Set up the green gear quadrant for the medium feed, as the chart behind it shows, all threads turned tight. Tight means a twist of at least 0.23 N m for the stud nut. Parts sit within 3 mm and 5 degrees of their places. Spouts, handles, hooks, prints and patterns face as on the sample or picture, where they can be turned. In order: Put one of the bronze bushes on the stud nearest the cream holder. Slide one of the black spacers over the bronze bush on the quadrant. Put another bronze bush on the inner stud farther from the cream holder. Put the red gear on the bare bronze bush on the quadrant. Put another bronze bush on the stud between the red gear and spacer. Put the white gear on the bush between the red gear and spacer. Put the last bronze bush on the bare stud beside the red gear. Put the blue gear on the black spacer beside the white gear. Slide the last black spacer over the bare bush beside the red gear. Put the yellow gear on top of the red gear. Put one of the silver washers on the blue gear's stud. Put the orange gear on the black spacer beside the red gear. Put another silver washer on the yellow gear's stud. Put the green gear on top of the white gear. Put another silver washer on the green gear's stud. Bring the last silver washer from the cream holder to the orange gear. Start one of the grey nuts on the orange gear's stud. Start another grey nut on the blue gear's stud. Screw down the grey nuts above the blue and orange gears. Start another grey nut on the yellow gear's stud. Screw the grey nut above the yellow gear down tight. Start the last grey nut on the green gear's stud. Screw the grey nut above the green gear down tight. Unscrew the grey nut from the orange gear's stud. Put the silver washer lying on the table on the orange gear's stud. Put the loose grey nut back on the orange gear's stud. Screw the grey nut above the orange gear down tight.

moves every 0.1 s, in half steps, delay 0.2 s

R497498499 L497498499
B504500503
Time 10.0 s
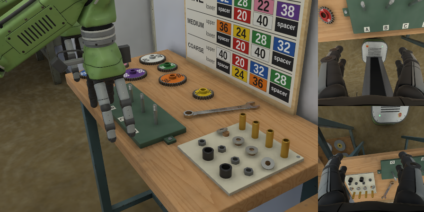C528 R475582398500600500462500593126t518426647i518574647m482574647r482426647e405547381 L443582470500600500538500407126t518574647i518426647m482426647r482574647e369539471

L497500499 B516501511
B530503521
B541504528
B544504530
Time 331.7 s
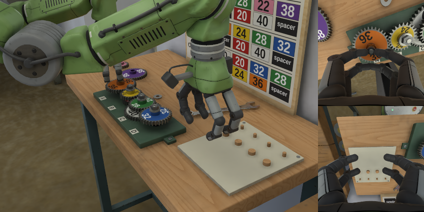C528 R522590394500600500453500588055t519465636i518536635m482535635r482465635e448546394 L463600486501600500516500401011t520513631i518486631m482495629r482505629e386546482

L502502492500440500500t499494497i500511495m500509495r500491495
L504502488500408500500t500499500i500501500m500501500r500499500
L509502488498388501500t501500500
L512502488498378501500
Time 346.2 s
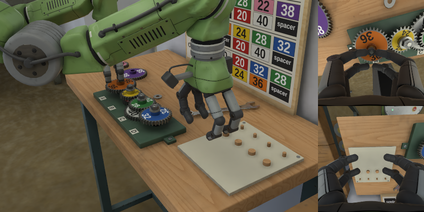C528 R522589394500600500453500588055t519465636i518536635m482535635r482465635e448546394 L464601485500600500539500408012t518515630i518487630m482493627r482507627e388549482

L514498489500374500500i500522486m500514492r500486492
L516498495500374500500t500486492i500521487m500512493r500488493
L516500500500374500500t500488493i500519488m500510494r500489494
L516500504500372500500t501490494i500517490m500508496r500491495
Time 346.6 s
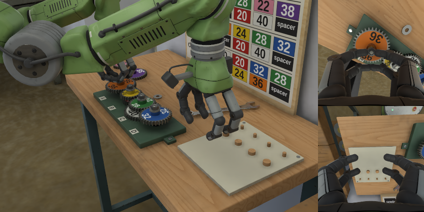C528 R522590394500600500453500588055t519465636i518536635m482535635r482465635e448546394 L467600482500600500595500470011t518514630i518486631m482495627r482506627e391552482

L516500507500372500500t501491495i500516491m500507497r500493496
L513500511500374500500t501492495i500514492m500505497r500494497
L509500515499374498500t500492496i500513493m500504498r500495497
L506500517499374498500t500493496r500496497
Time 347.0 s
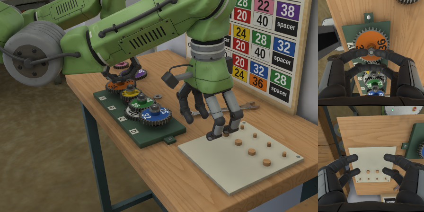C528 R523590394500600500453500588055t519465636i518536635m482535635r482465635e448546394 L471600483500600500583500556011t519514630i518486631m482495627r482506627e396554482

L502500520500372500500i500512494m500504498r500496498
L498500520500372500500m500503499
L493500520500374500500t499493497i500511494r500496498
L488500519500374500500
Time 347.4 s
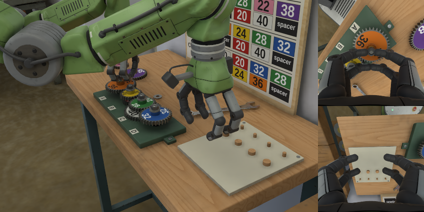C528 R523590394500600500453500588055t519465636i518536635m482535635r482465635e448546394 L473600486500600500508500600012t519514630i518487631m482494627r482506628e398556483

L485500518500372500500
L483500515500372500500
L480500510500374500500
L478500506500374500500
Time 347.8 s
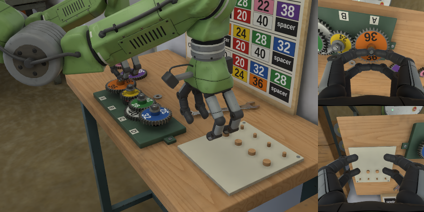C528 R523590394500600500453500588055t519465636i518536635m482535635r482465635e447546394 L471600490500600500427500568012t518514631i518486631m482494628r482506628e397558483

L478500502500374500500
L477500497500374500500
L478500494500378500500t501495497r500497498
L481500492500394500500m500502499
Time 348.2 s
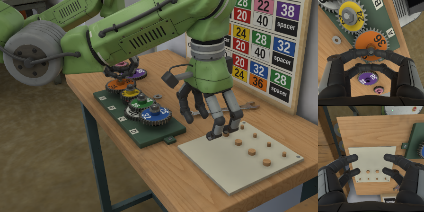C528 R522590394500600500453500588055t519465636i518536635m482535635r482465635e448546394 L468600491500600500401500486012t518514631i518486631m482494628r482506628e394560483

L486500492500416500500
L492500495500452500500
L496500498500482500500
Lt499494497i500512494m500504498
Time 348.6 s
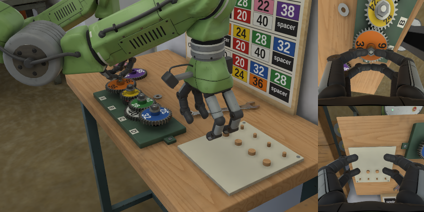C528 R522590394500600500453500588055t519465636i518536635m482535635r482465635e448546394 L465600489500600500433500426012t519514630i518486631m482494628r482506628e392561483

Lr500496498
Lt500495497i500509495m500503498r500497498
L497500499500504500500t500498499i500503498m500501499r500499499
L498500501500510500500t500501500i500499500m500499500r500501500
L499500503500524500500t500502500i500499500m500498500
